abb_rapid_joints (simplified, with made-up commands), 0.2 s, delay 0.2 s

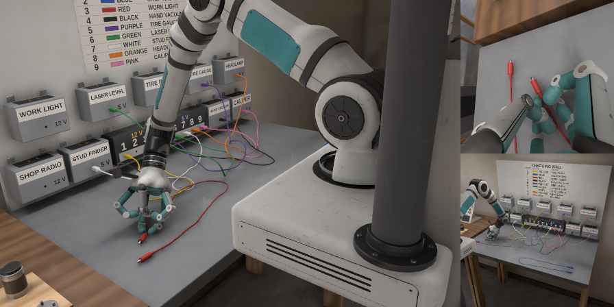R joints 4 52 96 38 61 31, 537 104 25, -29 56 -78, 35 -69 -63, 30, tips 0 28 100, 25 -8 108, 12 16 147, -12 16 147, -25 -8 109. Torso joints 752. Base. Camera -162 593 526, 60 -71 -36, -78 -63 -5
MoveAbsJ [4.0,52.3,95.9,38.2,60.9,31.2], v10, fine, tool0;
g_MoveTo 29.6;
Set_thumb [0.0,27.9,100.0];
Set_index [25.4,-8.4,107.9];
Set_middle [12.1,16.5,146.9];
Set_ring [-11.8,16.2,147.0];
Set_little [-25.4,-8.4,108.8];
Set_torso [751.7];
Set_base [0.0,0.0,0.0];

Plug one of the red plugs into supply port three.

MoveAbsJ [3.3,52.7,96.6,39.1,59.7,30.7], v20, fine, tool0;
g_MoveTo 32.0;
Set_thumb [0.0,27.8,100.1];
Set_index [25.0,-8.0,108.3];
Set_middle [12.3,18.8,147.5];
Set_ring [-12.7,19.6,147.7];
Set_little [-25.5,-8.0,109.5];
Set_base [0.0,-0.1,0.0];
